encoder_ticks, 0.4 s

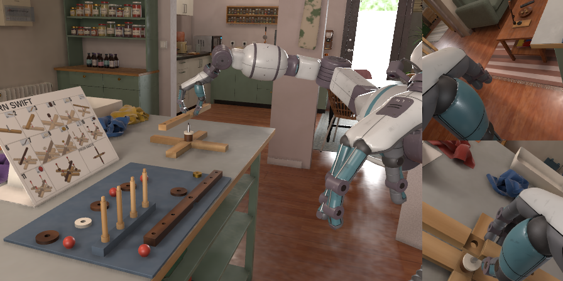R joints 104 119 -64 93 88 -61 26, 407 -916 1001, 2 2 -100, 70 -72 0, 23, tips 22 37 152, 33 81 154, 9 81 154. L joints 145 54 -75 132 82 -97 77, 585 138 1089, 0 0 -100, -100 0 0, 119, tips 21 14 152, 30 -130 154, 6 -130 154. Torso joints 274. Base. Camera 1025 494 1331, -43 -86 -28, -90 44 3
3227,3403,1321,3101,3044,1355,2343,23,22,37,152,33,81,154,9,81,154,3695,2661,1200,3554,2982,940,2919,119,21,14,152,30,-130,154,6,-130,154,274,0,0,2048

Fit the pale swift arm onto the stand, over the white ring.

3239,3404,1289,3071,3054,1380,2307,9,26,71,139,31,64,148,8,64,147,3696,2661,1201,3554,2983,939,2919,119,21,14,152,30,-130,154,6,-130,154,273,0,0,2048
